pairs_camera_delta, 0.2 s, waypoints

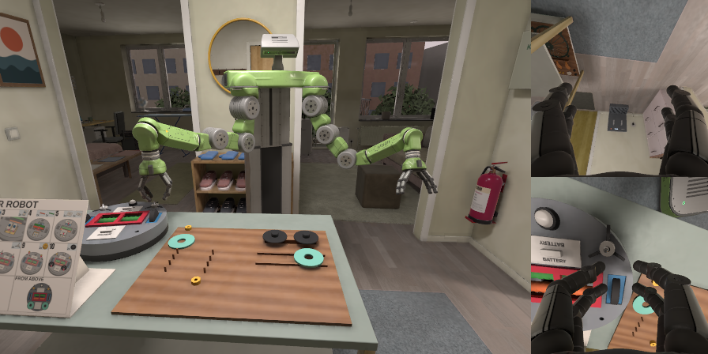R -420 74 1007, 2 95 31, 97 -10 23, 38, tips 19 -27 146, 18 27 147, -18 27 147, -18 -27 146. L 678 64 1163, 3 99 -13, 100 -2 3, 126, tips 18 74 147, 18 -74 147, -18 -74 147, -18 74 147. Base. Camera 506, -1 -95 -31

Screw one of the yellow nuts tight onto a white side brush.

R: position x=+24 y=+1 z=-10 rotation rx=-0.3 ry=-12.4 rz=-4.0 grip=+1 thumb thumb_x=+0 thumb_y=+0 thumb_z=+0 index index_x=+0 index_y=+1 index_z=+0 middle middle_x=+0 middle_y=+0 middle_z=+0 ring ring_x=+0 ring_y=+0 ring_z=+0 | L: position x=+0 y=+0 z=+0 | base forward=+0 left=+0 turn_left=+0.0
